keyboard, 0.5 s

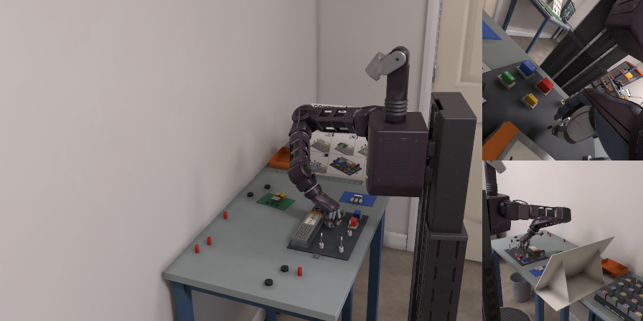R 253 952 1565, 3 100 -8, 90 -6 -42, 6, tips 13 29 105, 20 48 105, 6 47 105, -9 36 47, -18 35 43. Base. Camera 992, -2 41 91, 100 5 0

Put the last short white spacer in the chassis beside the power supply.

> f17 x6
